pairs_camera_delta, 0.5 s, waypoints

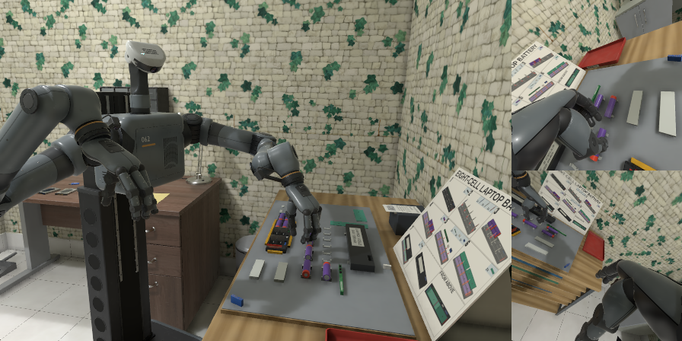R -257 68 693, -2 98 21, 89 11 -44, 96, tips 17 -13 122, 29 106 123, 6 107 125, -18 107 121. L 119 174 940, -5 97 26, -61 -23 76, 30, tips 16 -24 123, 26 -70 124, 6 -70 124, -13 -40 66. Base. Camera 461, 2 -98 -22

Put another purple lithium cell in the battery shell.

R: position x=+0 y=+0 z=+0 thumb thumb_x=+0 thumb_y=+0 thumb_z=+0 index index_x=+0 index_y=+0 index_z=+0 middle middle_x=+0 middle_y=+0 middle_z=+0 ring ring_x=+0 ring_y=+0 ring_z=+0 | L: position x=+10 y=+23 z=-48 rotation rx=-0.3 ry=-32.5 rz=-9.7 grip=-1 thumb thumb_x=+0 thumb_y=+0 thumb_z=+0 index index_x=+0 index_y=+0 index_z=+0 middle middle_x=+0 middle_y=+0 middle_z=+0 ring ring_x=+0 ring_y=+0 ring_z=+0 | base forward=+0 left=+0 turn_left=+0.0
